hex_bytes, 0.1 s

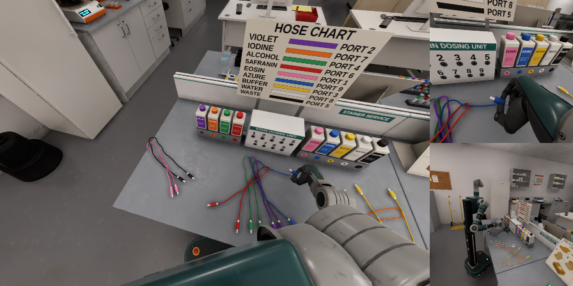R 334 617 253, -34 88 34, 71 0 70, 1, tips 18 35 105, 18 57 107, 7 45 62, -10 43 56, -22 42 51. Base. Head -15 56. Camera 1513, 0 83 56, 100 0 0

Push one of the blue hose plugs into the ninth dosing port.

84C800831756807943FFF800800800800800800800800800800800800800800800800800800800800
